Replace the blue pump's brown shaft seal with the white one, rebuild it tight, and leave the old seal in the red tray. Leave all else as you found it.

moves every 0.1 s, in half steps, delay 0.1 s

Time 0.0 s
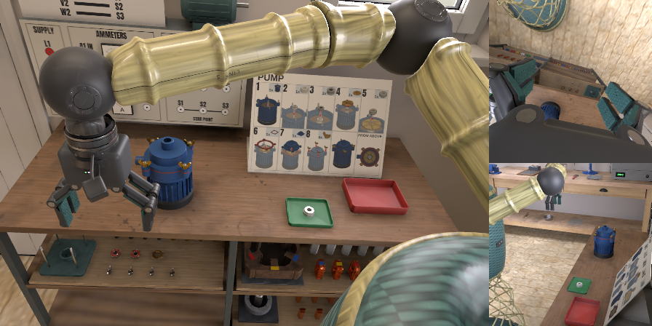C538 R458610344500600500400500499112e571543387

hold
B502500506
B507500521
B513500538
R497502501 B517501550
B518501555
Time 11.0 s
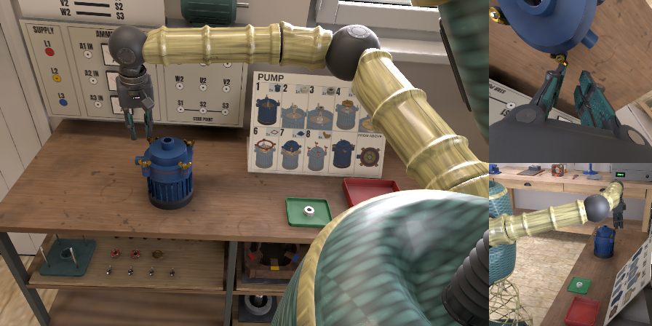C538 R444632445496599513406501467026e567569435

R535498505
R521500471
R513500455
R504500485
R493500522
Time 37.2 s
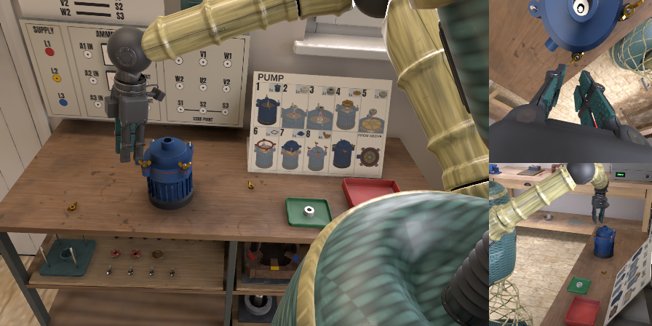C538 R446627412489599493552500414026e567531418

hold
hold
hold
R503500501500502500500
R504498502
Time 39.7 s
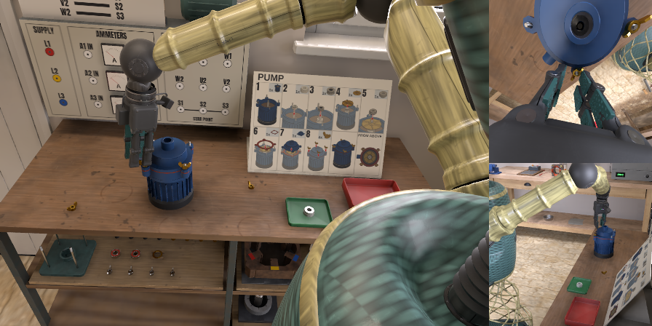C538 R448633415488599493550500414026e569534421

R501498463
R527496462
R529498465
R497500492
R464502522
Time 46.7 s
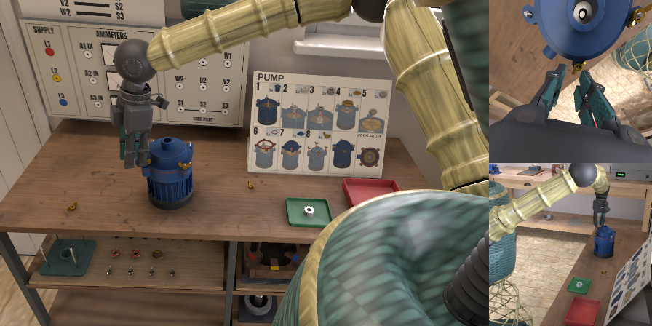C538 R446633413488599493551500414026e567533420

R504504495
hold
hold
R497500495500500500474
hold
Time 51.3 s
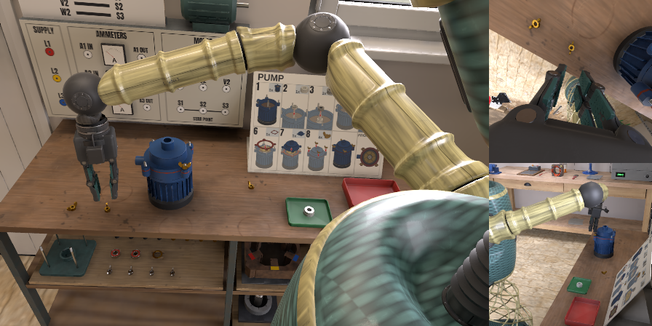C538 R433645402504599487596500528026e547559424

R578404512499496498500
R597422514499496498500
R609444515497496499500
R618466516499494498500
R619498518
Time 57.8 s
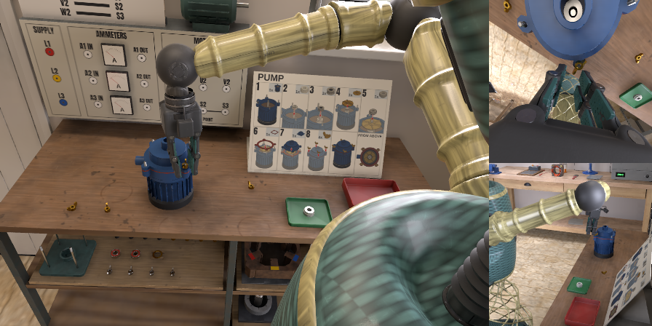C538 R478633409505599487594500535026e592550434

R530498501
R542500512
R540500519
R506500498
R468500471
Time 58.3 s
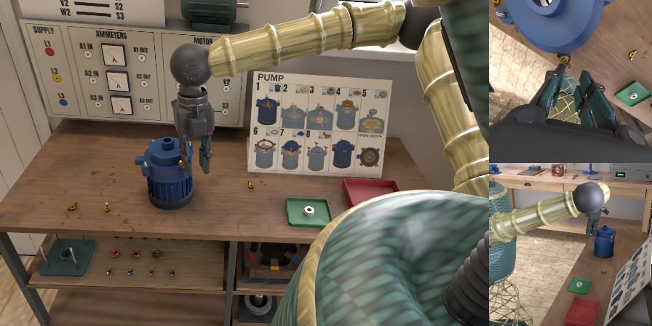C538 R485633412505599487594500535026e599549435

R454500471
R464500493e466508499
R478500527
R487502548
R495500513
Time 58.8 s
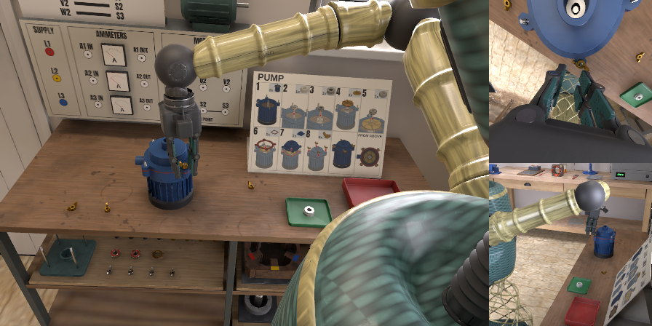C538 R477633410505599487594500535026e591550434

R507500471
R521498471
R534498493
R543500517
R543500524
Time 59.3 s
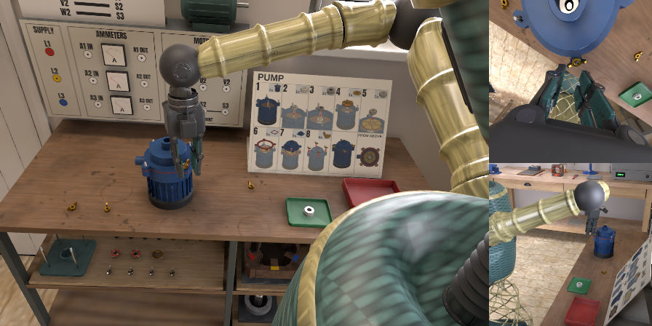C538 R480632409505599487594500535028e594549434

R514502510
R472502488
R452502482
R458500495e463504499
R477498526
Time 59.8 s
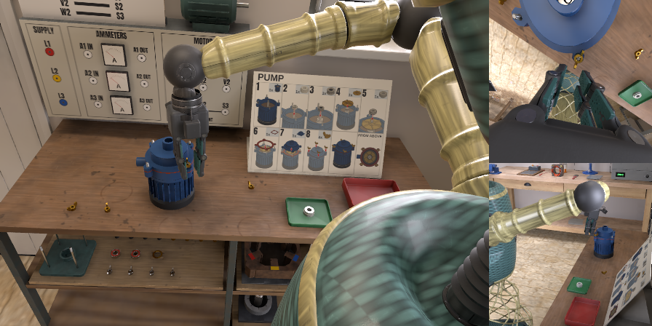C538 R480633408505599486594500535026e594549434

R486500546
R492502517
R505504475
R522502475
R536502489
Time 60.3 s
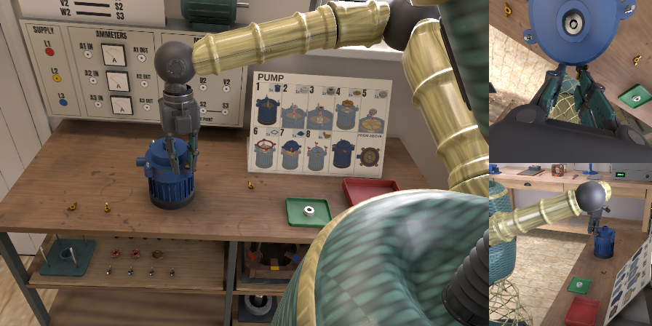C538 R477632411505599487594500534026e591549434

R543500514
R539500522
R505500497
R470500470
R456500472e454502497
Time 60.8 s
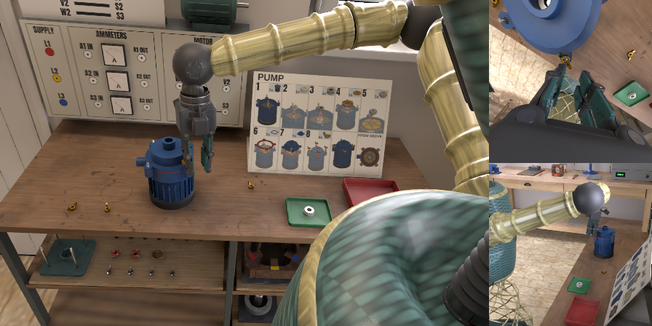C538 R485632411504599487594501535026e598549434

R464500493
R478500527
R486500546
R496500519
R507502478
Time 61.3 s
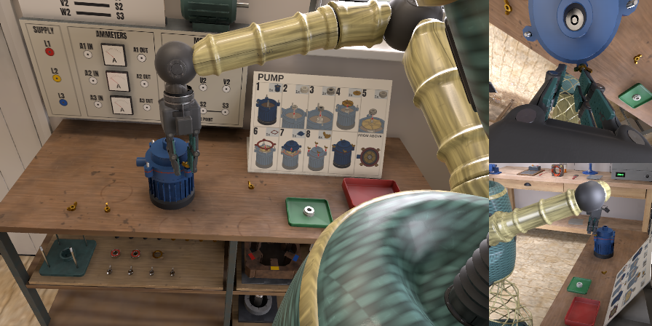C538 R477632412505599486594500534025e591550434

R515506475
R516510484
hold
hold
hold
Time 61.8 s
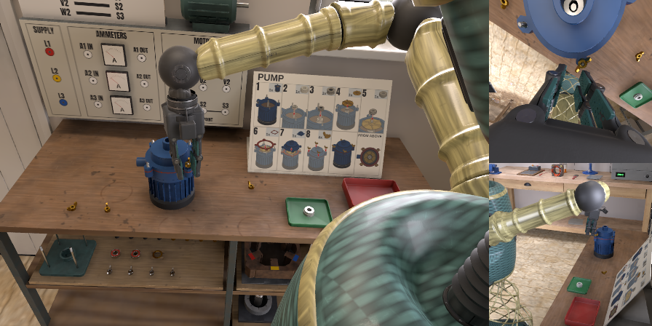C538 R479634409505599487594500535026e593550434

R502498499500500500474
R501500502
hold
hold
hold
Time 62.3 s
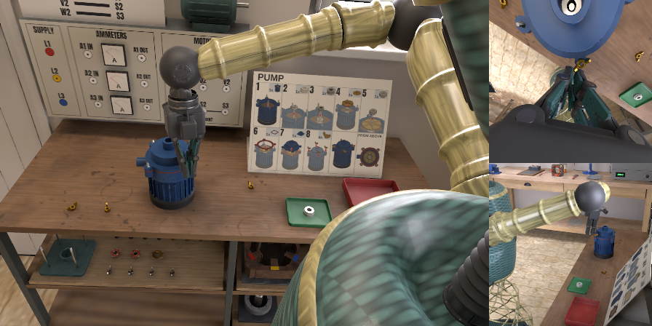C538 R480634409505599487594500535004e593550434

hold
R496496501
R494490502
R494484502
R494478502
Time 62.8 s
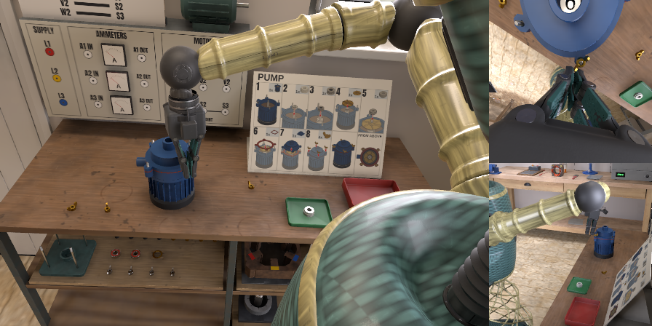C538 R480634409505599486594500534003e593550434

R494476502
hold
hold
R501496502
hold
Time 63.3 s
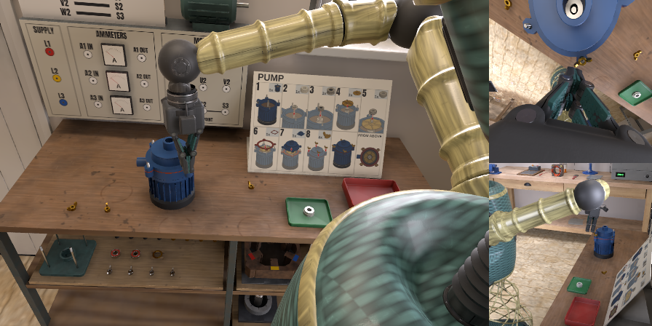C538 R479630409505599487594500535000e593548434

R502498499
hold
hold
R509498496500480500526
R520496494500464500500
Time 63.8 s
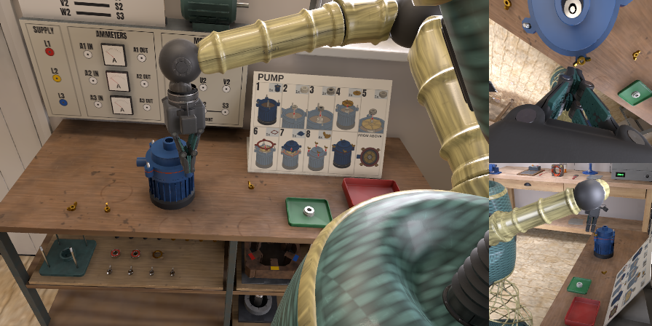C538 R479630409505599487594500535000e593548434

R515496494500474500500
R505502497
R499508498
R500512500
R502512499
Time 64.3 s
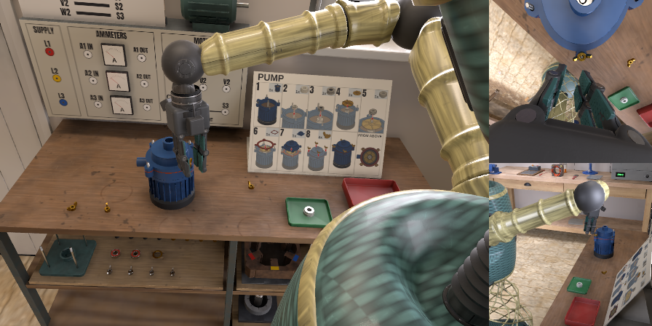C538 R482630408507599488586500550026e595549434

R500508500
R495504503
R491500511
R484500530
R479500541
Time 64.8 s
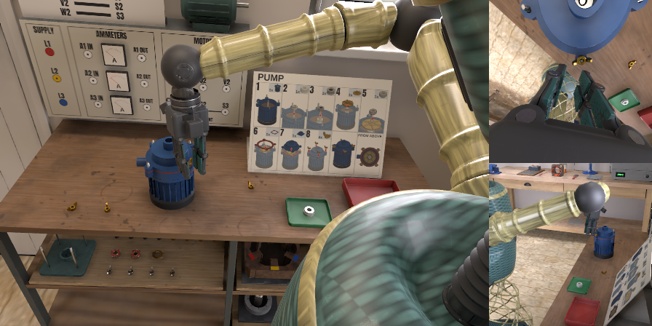C538 R481632409507599488586500550026e594550435

R492500510
R512500475
R527496476
R536496502
R539500524e543508507
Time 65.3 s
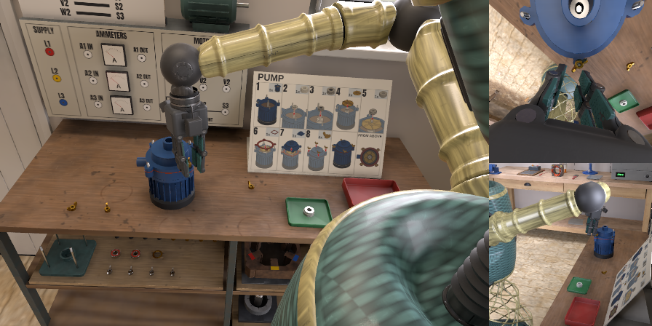C538 R482632410507599488586500550026e595550435

R536502528
R507500500
R473500468
R459500465
R465498488
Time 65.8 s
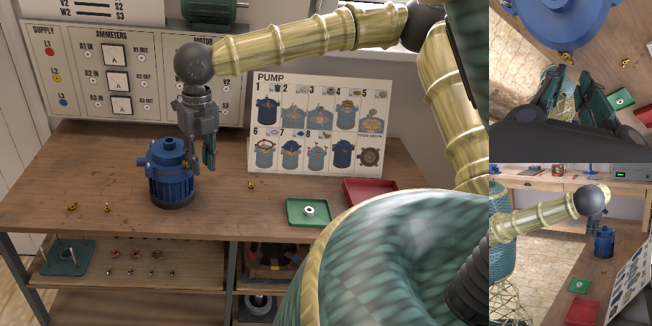C538 R486632411507599488586500550026e598550435

R473498524
R478500542
R495500511
R515500473
R521502471
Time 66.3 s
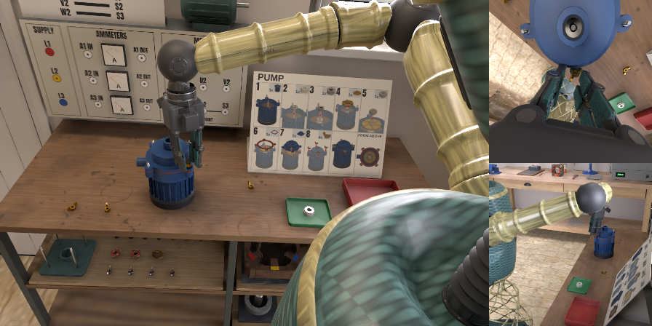C538 R479632414507599487586500550026e593551435

R516506491500500500474
hold
R501502502
hold
R500498500
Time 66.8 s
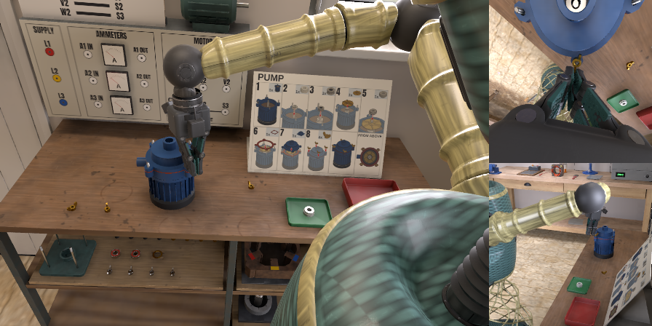C538 R483633410507599488586500550002e595550435

R500494500e504504502
R500488500
R500486500
R499486498
R499490498
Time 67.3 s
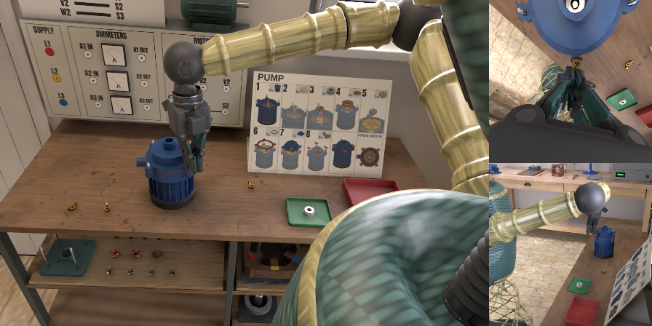C538 R483631410507599488586500550002e595550435

R500496500
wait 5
R500500500
hold
hold
R508482509500502500500
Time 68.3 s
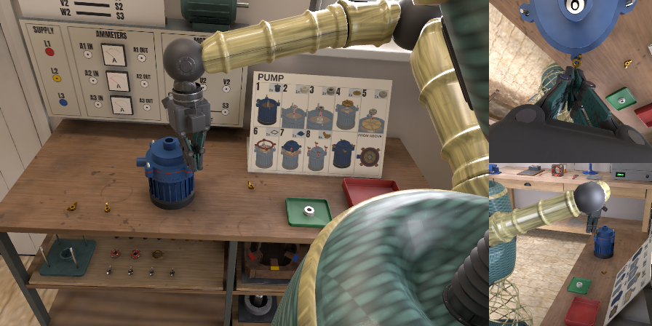C538 R483630410507599488586500550002e596549434

R522466521500506500500
R545474544500512500500
R565498562500518500500
R569532569500518500500
R562564562500516500500e562540513
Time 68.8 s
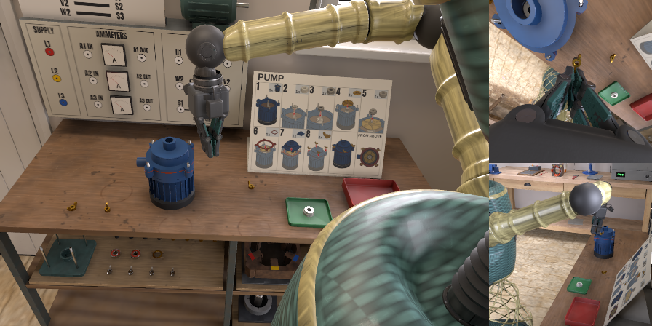C538 R494626421505599487591501541002e607548434

R544590547502514499500e540550516
R533604533502510499500e521552517
R521610520502506499500
R513608513
R506592505
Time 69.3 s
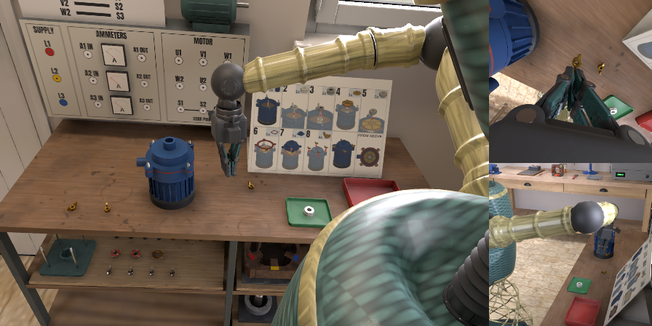C538 R504653432505599486595500532002e617561439

R504572502501502502500
R502552499
R500536500
R498518501
hold
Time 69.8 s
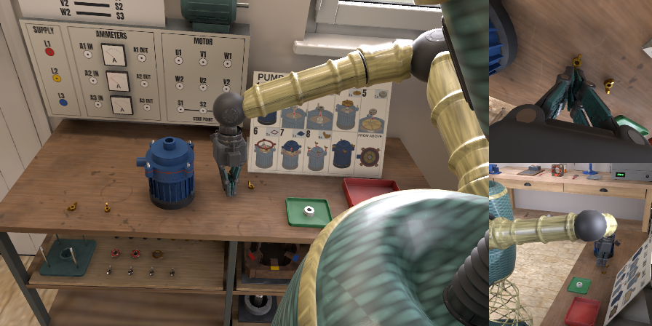C538 R504669432504599487595500531002e615569441

hold
R500504500499500498520
hold
R499502498
hold
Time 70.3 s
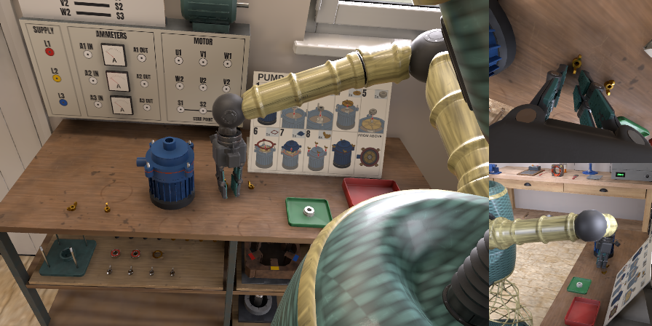C538 R504669433505599487595500531026e614569441

hold
R500490500
R500476500500498500500
R501444494501496502500e517478493
R502416489501492502500e519466489
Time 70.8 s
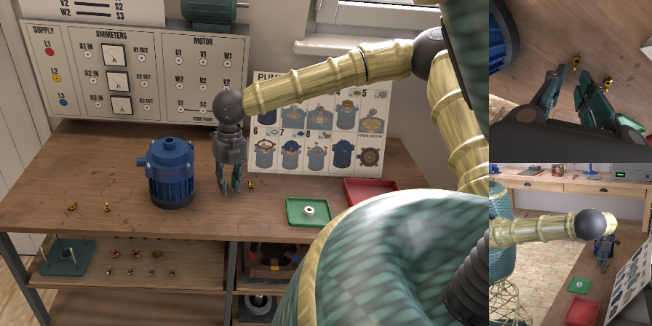C538 R504665432505599487595500532026e615568441

R501398477501482502500e513450484
R498390465503468501500e508446483
R488388457504452502500e496452483
R475392457504438502522e481456486
R452404465505424504500e457466491
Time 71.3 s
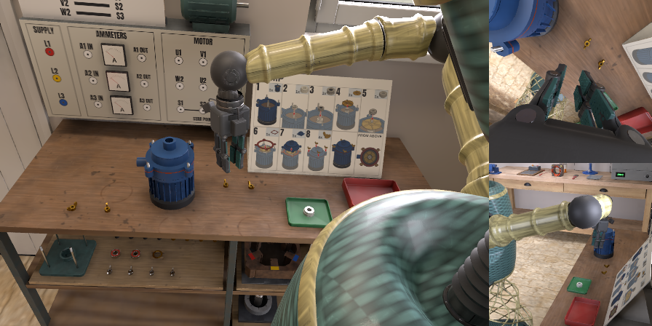C538 R503637424505599491581501558026e618556437

R425414476506412505500e436476495
R403436494505412507500e418494501
R391458511503416508500
R391482529502428506500
R396498535502440506500
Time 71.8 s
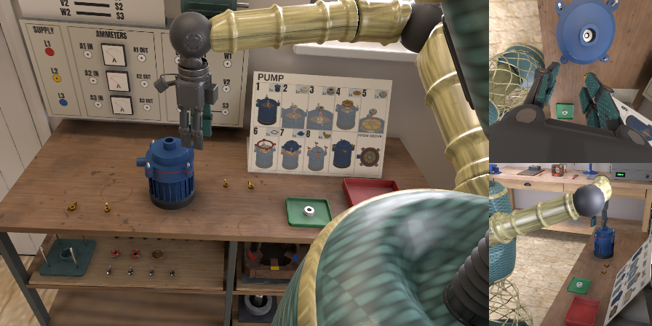C538 R481619422503600499517500599048e601551436

R423514529501460504500
R453522520501478504500
R480518509501490504500
hold
hold
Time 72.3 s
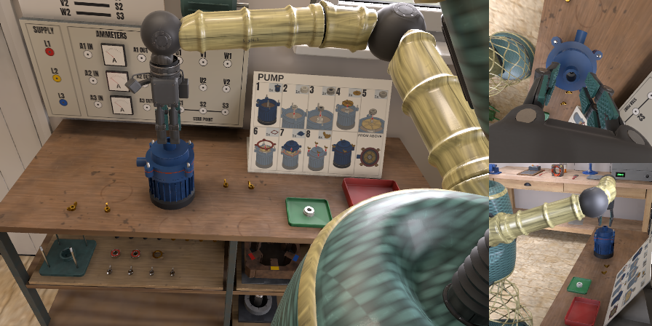C538 R466622428500600500490500600048e586557436

hold
R498516501
R497530502
R497536502
R498530501500498500500
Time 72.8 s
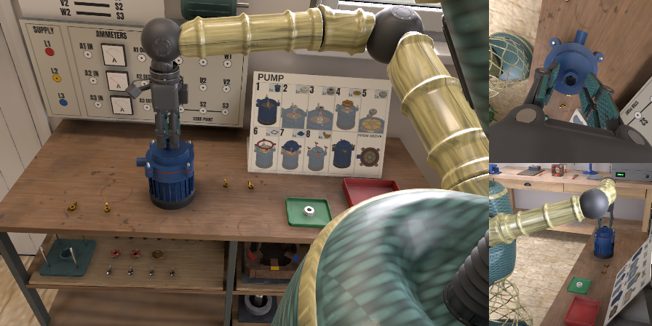C538 R466626428500600500490500600048e586558437

R500518500
hold
hold
R501500497500500500460
R501500497500500500460
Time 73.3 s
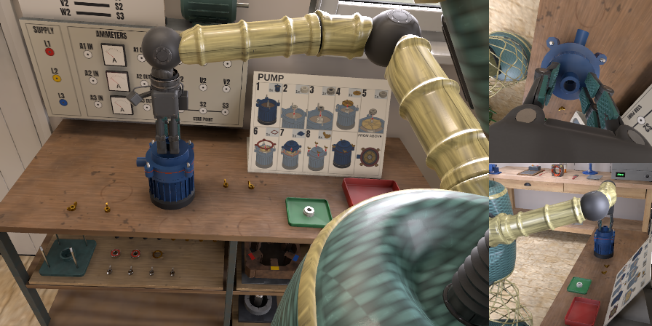C538 R465629428500600500489500599047e586560437

R500500500500500500460
R500498500500500500490
R500496500502500499490
R500480500500500500490
R500464500500500500500
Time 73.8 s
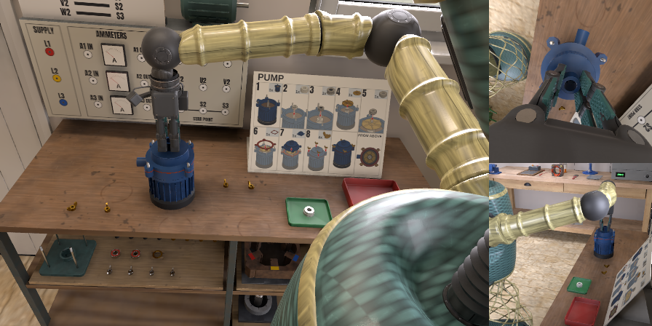C538 R466629428500600500490500599027e585560437

R499452498e501484494
R499452498
R499470498
hold
R502496499
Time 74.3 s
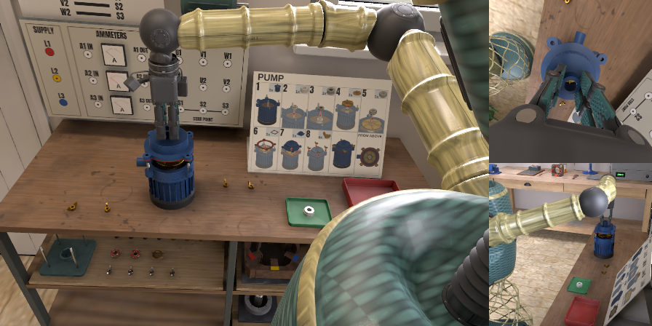C538 R465621428500600500490500599027e586557436

hold
hold
hold
R493472500
R484446501
R466420504500502500500
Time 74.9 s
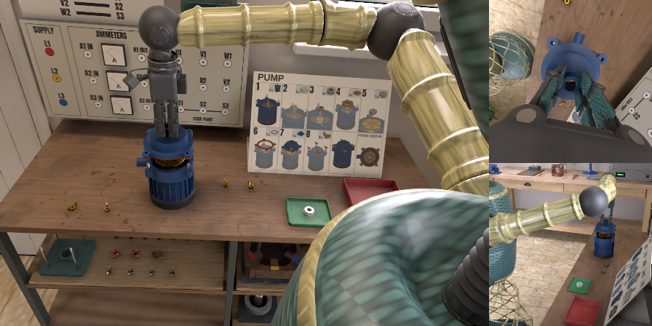C538 R465618428500600500489500599027e585556436

R450410508
R433410515500504500500
R420418518503506501500
R407438520503506501500
R399464523501504502500
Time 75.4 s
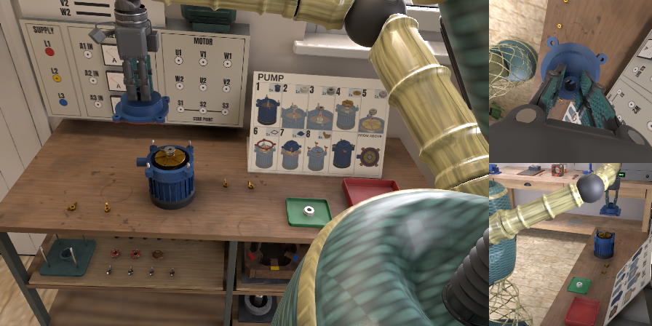C538 R448596432501600500493501600027e570547429

R402512524501504502500
R414556520503504501500
R435586515503504501500
R455600512
R470608509501502502500
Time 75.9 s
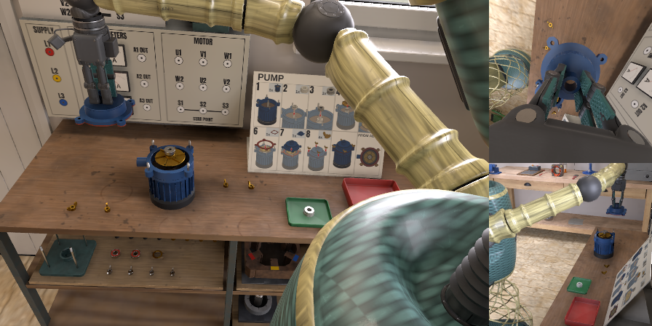C538 R425607438501600500497500600027e545554421

R478612508
R485612503
R488612501
R493612500
R498608501
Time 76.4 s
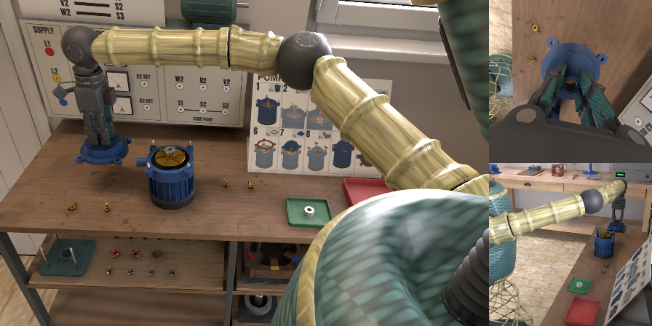C538 R419639439500600500497500600027e539570423

R502592499
R502570499
R502550499
R502534499
R502514499
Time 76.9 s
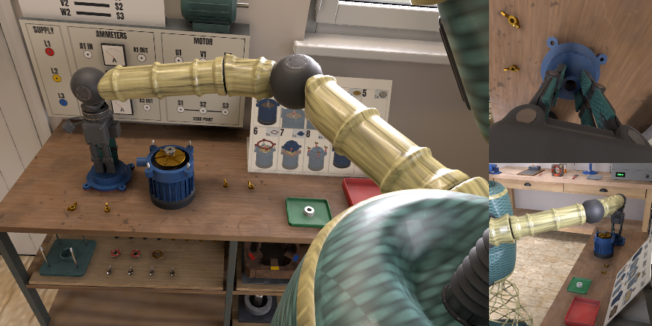C538 R419660439500600500498500600027e537583424

hold
R501498497
hold
R502502499500500500521
hold
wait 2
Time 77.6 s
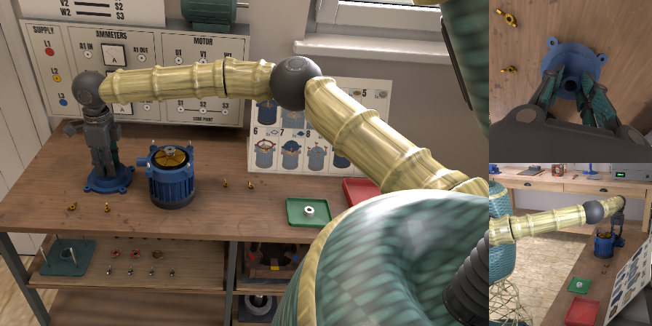C538 R419661439500600500498500600041e537584425

R500498500
R499480498
R502458499500500500491
R508426497
R517402496
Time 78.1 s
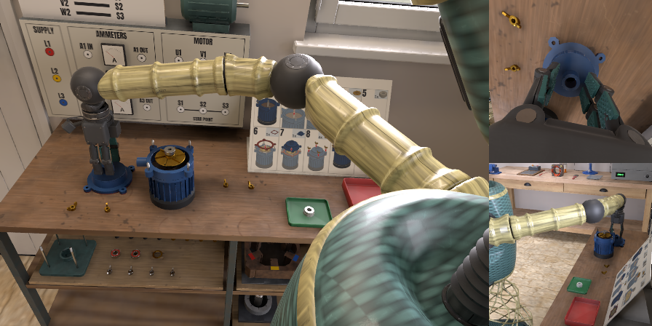C538 R419657439500600500498500600044e538582425

R538390491
R557394485500498500500
R577404481500496500500
R593420477499494498500
R606438474497494499500e608460530
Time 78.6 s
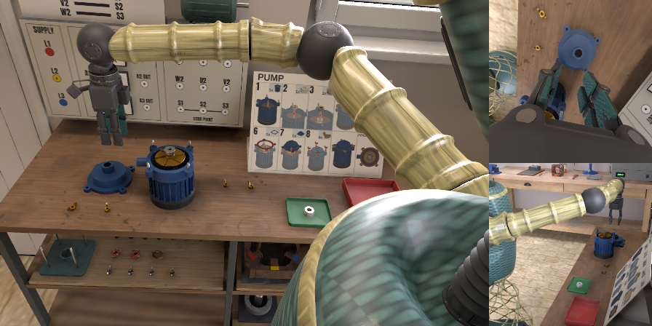C538 R431630436499600501496499600040e552564428

R614460472497494499500e612472529
R617492473498494497500e609486527
R606520474498494497500
R570540481
R533546492
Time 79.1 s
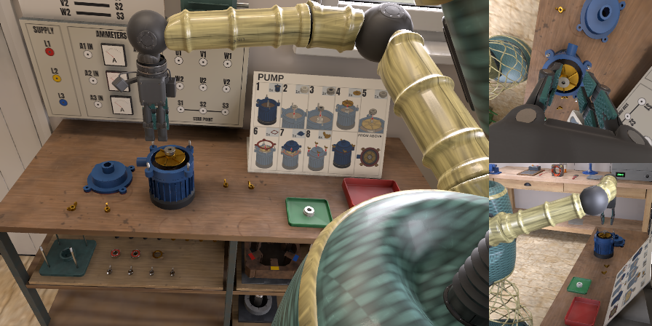C538 R461623429499600501490499600040e582557436

R509532496
hold
hold
hold
hold
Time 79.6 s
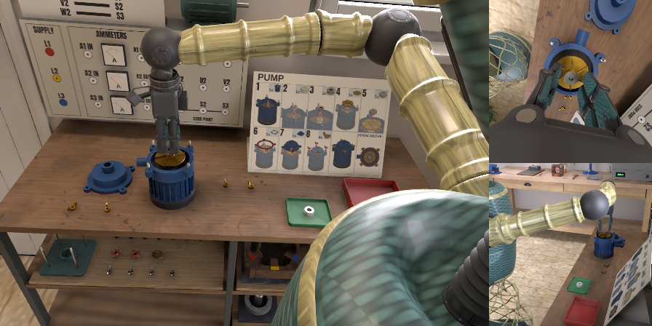C538 R466629428500600500490500600040e585560437

R518510502500500500495
R537518504
R529522504
R510520500
R505512494
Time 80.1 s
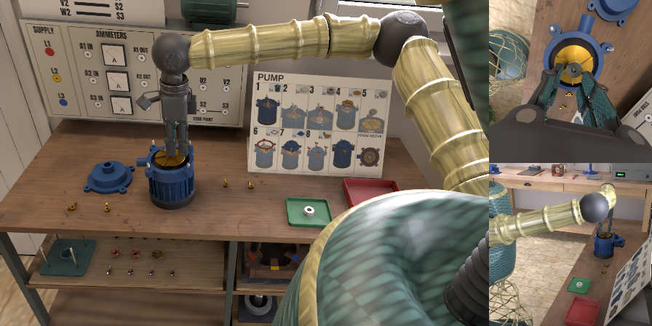C538 R471632429500600500490500600034e590561438

R504502488
R461498486
R415500486
R424500499
R475500517
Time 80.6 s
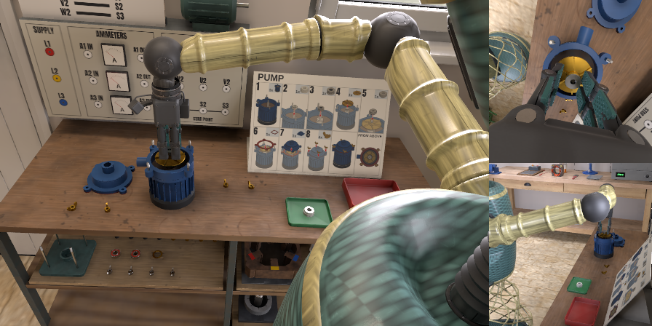C538 R463634427500600500491500600035e582561437

R549498525
R591500515e589504517
R569498498
R521500481
R453500474
